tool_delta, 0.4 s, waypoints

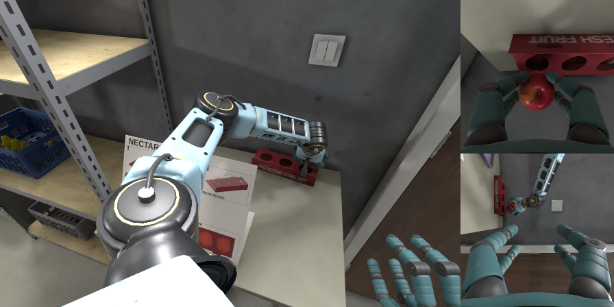R 261 354 168, 0 0 100, 0 -100 0, 57, tips 19 -37 131, 19 37 131, -19 37 131, -19 -37 131. L 282 539 611, 25 83 51, -90 -1 44, 25, tips 19 21 130, 19 -20 130, -19 -35 131, -19 34 131. Base. Head 65 40. Camera 640, 0 64 77, 100 0 0

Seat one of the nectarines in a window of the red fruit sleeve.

R500500500500500500501t500499500i500500500m500501500r500500500 L502499505501499499485t500494498i500510497m500517497r500485497 B500500500 E499500
